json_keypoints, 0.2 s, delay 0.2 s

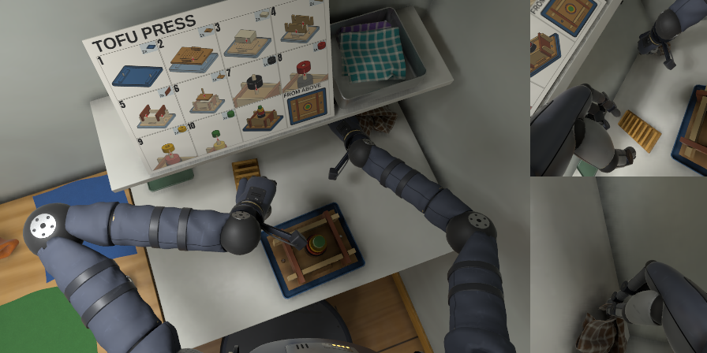R 712 -131 57, 41 -39 -82, 72 70 2, 0, tips 18 41 126, 22 51 126, 6 43 68, -10 40 60, -21 39 54. L 410 108 293, 0 0 -100, -97 24 0, 32, tips 15 -14 124, 15 -79 125, 6 -44 74, -10 -40 66, -21 -39 60. Base. Camera 200 107 1180, 30 0 -96, 3 -100 1
{"right": {"points": [662.7, -84.0, 155.6, 704.5, -138.1, 56.5, 718.9, -124.1, 57.0], "thumb": [17.7, 41.1, 126.0], "index": [22.1, 50.9, 125.8], "middle": [6.2, 43.4, 67.6], "ring": [-9.6, 39.8, 60.1], "little": [-20.6, 39.1, 54.5]}, "left": {"points": [409.7, 108.1, 412.9, 384.1, 114.1, 292.9, 435.0, 101.7, 292.8], "thumb": [15.0, -14.0, 124.0], "index": [15.3, -79.0, 125.1], "middle": [6.3, -43.8, 74.2], "ring": [-9.6, -40.4, 66.0], "little": [-20.9, -39.4, 59.6]}, "base": [0.0, 0.0, 0.000]}

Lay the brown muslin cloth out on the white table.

{"right": {"points": [640.5, -105.6, 181.7, 676.7, -152.0, 76.6, 692.2, -139.1, 78.2], "thumb": [16.5, 59.0, 120.0], "index": [19.3, 35.1, 119.3], "middle": [6.3, 44.4, 63.6], "ring": [-9.6, 40.8, 57.1], "little": [-20.9, 40.2, 51.7]}, "left": {"points": [409.6, 107.9, 413.0, 383.9, 113.9, 293.0, 434.9, 101.5, 292.9], "thumb": [15.2, -14.2, 123.9], "index": [15.4, -79.2, 125.1], "middle": [6.3, -43.7, 74.1], "ring": [-9.7, -40.5, 65.5], "little": [-20.6, -39.4, 59.7]}}
